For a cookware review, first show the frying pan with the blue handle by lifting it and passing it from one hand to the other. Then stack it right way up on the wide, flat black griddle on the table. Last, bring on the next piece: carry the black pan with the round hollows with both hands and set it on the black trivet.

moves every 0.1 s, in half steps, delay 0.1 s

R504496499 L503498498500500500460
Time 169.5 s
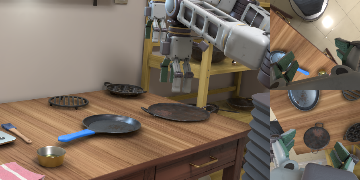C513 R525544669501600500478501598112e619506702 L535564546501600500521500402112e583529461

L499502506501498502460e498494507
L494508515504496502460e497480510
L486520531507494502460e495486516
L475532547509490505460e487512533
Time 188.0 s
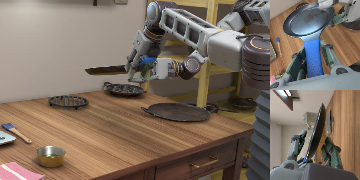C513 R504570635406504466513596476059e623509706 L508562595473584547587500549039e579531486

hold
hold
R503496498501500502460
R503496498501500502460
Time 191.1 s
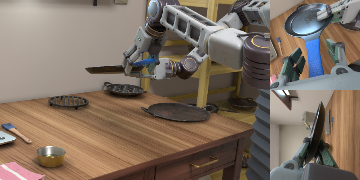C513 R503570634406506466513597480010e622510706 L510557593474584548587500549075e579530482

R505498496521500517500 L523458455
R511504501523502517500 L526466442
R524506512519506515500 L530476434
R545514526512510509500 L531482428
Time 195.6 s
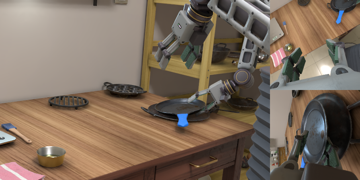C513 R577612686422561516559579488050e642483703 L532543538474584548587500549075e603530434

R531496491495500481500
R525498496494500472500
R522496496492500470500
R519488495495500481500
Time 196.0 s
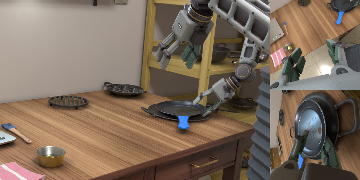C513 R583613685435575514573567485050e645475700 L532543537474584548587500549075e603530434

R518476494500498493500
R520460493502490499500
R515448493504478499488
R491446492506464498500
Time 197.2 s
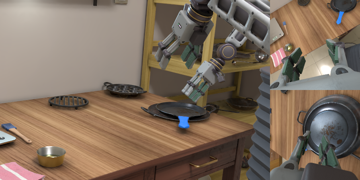C513 R569599684443581487571557541038e661471695 L533543537474584548587500549075e603530434

R484494505504484499500
R484496505504486499500e513534510
R484494502506486498500
R484494502506484498500
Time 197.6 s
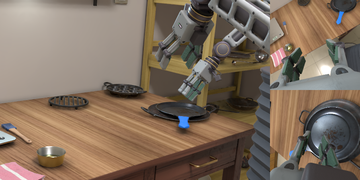C513 R565599685445582484566555551038e667480697 L533543538474584548587500549075e603530434

R480494503509480498500
R457490516519462495500
R428488530530440492500
R413486541533434490500e423542534
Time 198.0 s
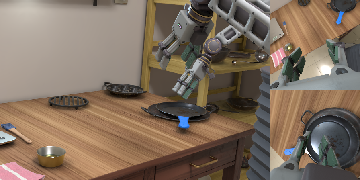C513 R555598688453586480550544575038e663488701 L533543537474584548587500549075e603530434

R414488546534438489500
R417490553535444490500
R421490558535448490500
R426492562537454489500
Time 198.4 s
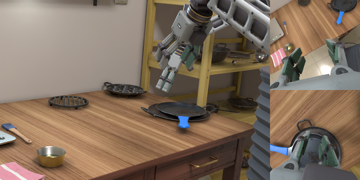C513 R536596700468594485514520597038e645495706 L532543538474584547587500549075e603530434

R428494568536456488500
R434496571535462486500
R435498573535466486500
R442504572533472487500
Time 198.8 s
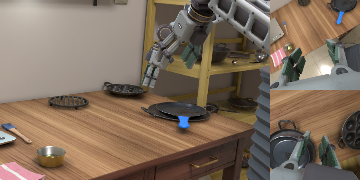C513 R521596714480598501485496599038e627503707 L532543538474584547587500549075e603530434

R449508572532476486500
R458510567529480485500
R464510558526482488500
R476506544521488491500
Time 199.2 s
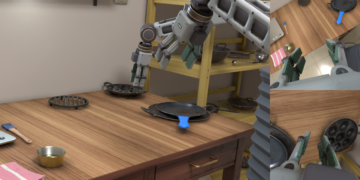C513 R511599728489598518467480592038e613512704 L532543538474584548587500549075e603530434

R486502528515494496500
R495498514509496498500
hold
R502496499
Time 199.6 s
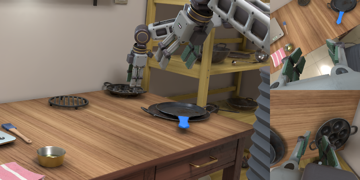C513 R508599732491597524463475589038e609514703 L532543537474584548587500549075e603530434

hold
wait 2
R503498500
R501498502
R500498500
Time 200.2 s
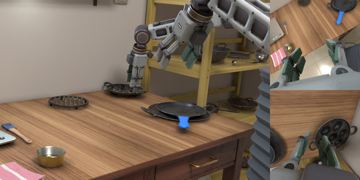C513 R508600733490597524463474589038e609514703 L532543537474584548587500549075e603530434

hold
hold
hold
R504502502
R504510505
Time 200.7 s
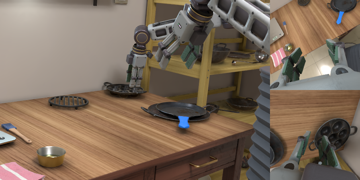C513 R508600733490597524463474589038e609514702 L532543537474584548587500549075e603530434

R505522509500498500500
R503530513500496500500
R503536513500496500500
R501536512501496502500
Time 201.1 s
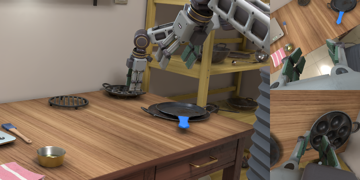C513 R508607736490597523462475589038e607517701 L532543538474584548587500549075e603530434

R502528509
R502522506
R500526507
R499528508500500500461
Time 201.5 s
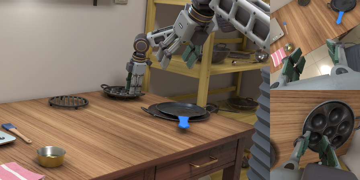C513 R508610736490597523461475588037e605519700 L533543537474584548587500549075e603530434

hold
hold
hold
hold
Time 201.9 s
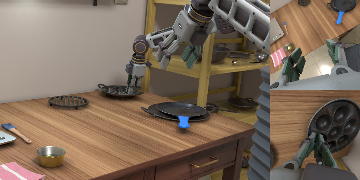C513 R508612737490597523461475589008e604519700 L532543537474584548587500549075e603530434

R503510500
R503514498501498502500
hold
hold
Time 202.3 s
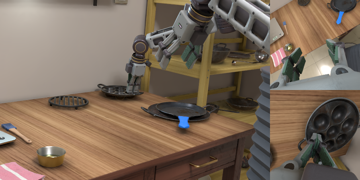C513 R507611738490596524461474588000e604519700 L533543537474584548587500549075e603530434

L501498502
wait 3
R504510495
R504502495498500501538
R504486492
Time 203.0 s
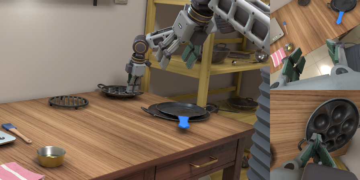C513 R507611738490596524461474588000e604519700 L532543538474584548587500549075e603530434

R501472489498498501500
R497468477498496501500
R494472466498494501500
R491484459500492500500
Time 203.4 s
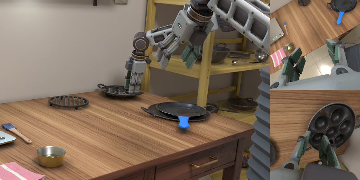C513 R507607734489597523458474587038e607517701 L533543538474584548587500549075e603530434

R491494459500492500500
R492500466500494500500 L502498499
R496500478500496500500
hold
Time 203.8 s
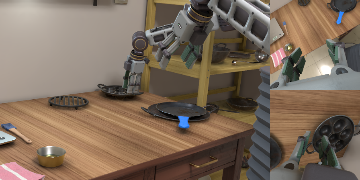C513 R505607727488597523454474585038e606517701 L532543538474584548587500549075e603530434

R502496496
hold
hold
R502500499
R500506497
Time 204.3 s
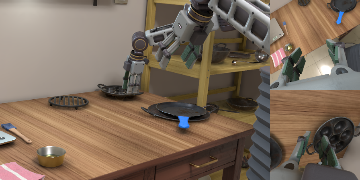C513 R504607727488597523454474585038e606517701 L532543538474584548587500549075e603530434

R500514500
R498518501
R500520503
R500516503501502502500
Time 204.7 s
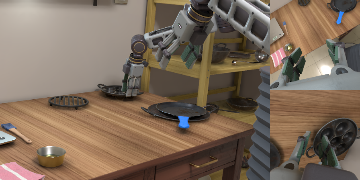C513 R504612727488597523454474585038e604519700 L532543538474584548587500549075e603530434

R500512500
R500506500
hold
hold
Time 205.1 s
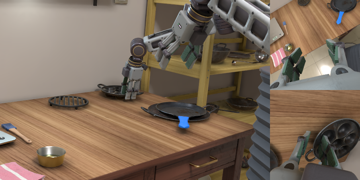C513 R503614728488597523455474585038e603520700 L532543538474584548587500549075e603530434

R503494498500500500462
hold
hold
R503498498
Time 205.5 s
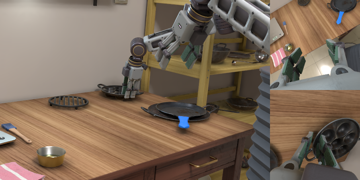C513 R503613728488597523455474585013e603520700 L533543538474584548587500549075e603530434

hold
hold
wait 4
R498500484500504500500
R491500469500512500500
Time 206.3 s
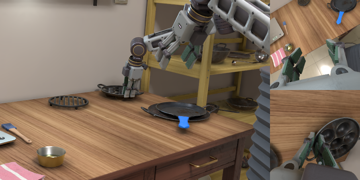C513 R503613727488597523456474586013e603520700 L532543538474584548587500549075e603530434

R480500445500522500500e465512484
R471500426500528500500
R462500411500532500500
R462498411501536502500
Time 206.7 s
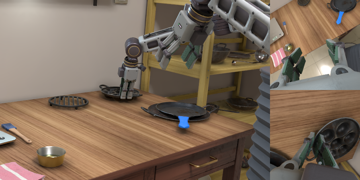C513 R498613715495597525477475594013e596523696 L533543538474584548587500549075e603530434

R463498412501534502500
R464498414498532501500
R468500416498530501500
R470500415501528502500
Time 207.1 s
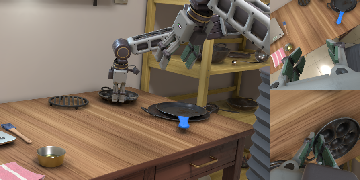C513 R491613699501597526502474597013e587527689 L532543538474584548587500549075e603530434

R471500416501526502500
R470500415500524503500
R475500415500518503500
R480500415500510500500
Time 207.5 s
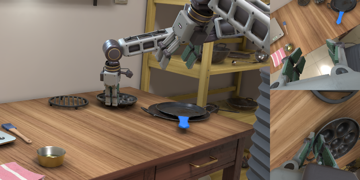C513 R485613683506596526520474594013e579530681 L533543537474584548587500549075e603530434

R483500412500504500500e465508461
R486500410500504500500e464508460
R486500413e467510460
R487500411498502501500e468512459
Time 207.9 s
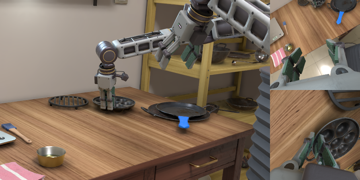C513 R481613666506596526523474594013e573531675 L532543538474584548587500549075e603530434

R490500412e470512458
R492500408500502500500e470512455
R497500407e472512456
R503500402500502500500e476512458
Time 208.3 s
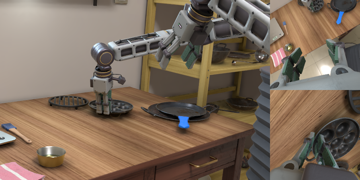C513 R480613650507597525524474593013e568533668 L533543538474584548587500549075e603530434

R507500401e478512461
R513500402500502500500e477508460
R513500402e478512459
R513500402500502500500e479514453
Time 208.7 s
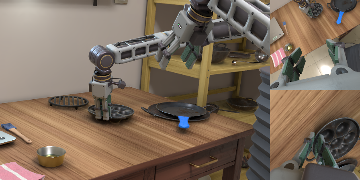C513 R481613631507597525526474593013e565534662 L532543538474584548587500549075e603530434

R513500399e477514447
R514500403500502500500e476512445
R514500403500504500500e476512443
R513500405499504498500e478514439
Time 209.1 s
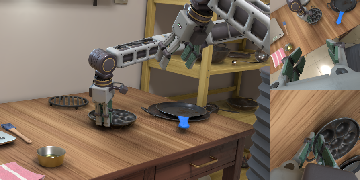C513 R483613614507597525528474593013e562536656 L532543538474584548587500549075e603530434

R513500409500508500500e478510439
R513500412500510500500
R513500415500512500500
R511500416498512501500
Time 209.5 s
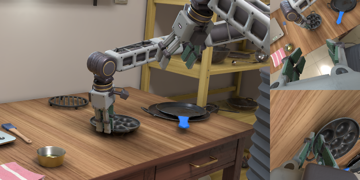C513 R485613595509597524534474590013e558538642 L533543538474584548587500549075e603530434

R511500419500514500500
R512502417499516498500
R513502415500514500500
R512500417500514500500
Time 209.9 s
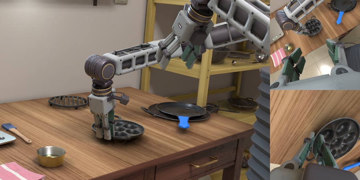C513 R486613579512597523543474586013e556540630 L533543538474584548587500549075e603530434

R512500420500514500500
R511500429498514501500e496496432
R512500443498510501500
R511500461500506500500
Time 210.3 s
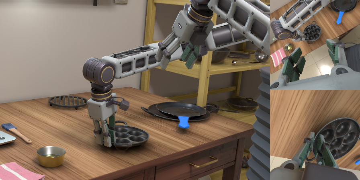C513 R488613565513597522551475582013e555539619 L532543537474584548587500549075e603530434

R507502480
hold
R505502496500502500500
hold
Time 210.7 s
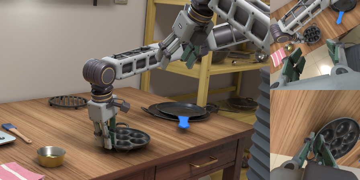C513 R488613563514597522551474582013e555539617 L533543537474584548587500549075e603530434

hold
R506502498500502500521
hold
hold
hold
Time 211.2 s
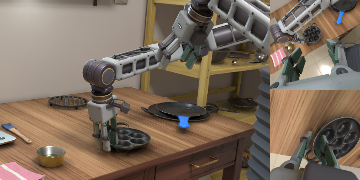C513 R488614563514597522552474581034e555540616 L532543537474584548587500549075e603530434

R503496500
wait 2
R500486497
R498472497
R494456502501494502500
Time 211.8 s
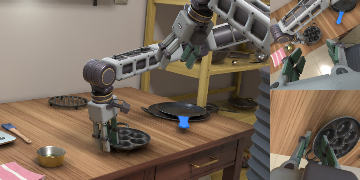C513 R488612562514597522552474581034e555539616 L532543537474584548587500549075e603530434

R491448517504488502492
R487456548508476507500
R484474581510466510500
R481488603513456513500e502486584
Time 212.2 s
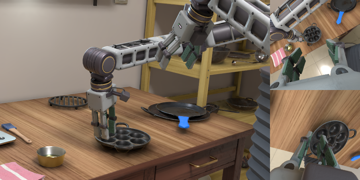C513 R485604569507596527542473587026e554535626 L533543537474584548587500549075e603530434

R480492616515450513500e509484594
R481496620515448513500e517486598
R480498619515450513500e523484596
R479498617519450511500e527482588
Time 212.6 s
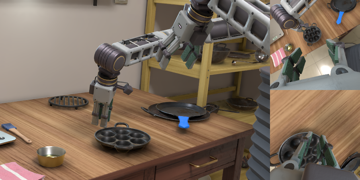C513 R480603593486592535512466593026e558531648 L532543537474584548587500549075e603530434

R480496619523452510500e532482581
R480494619526454511500e534484574
R480496619530454510500e533480566
R480496616532456508500
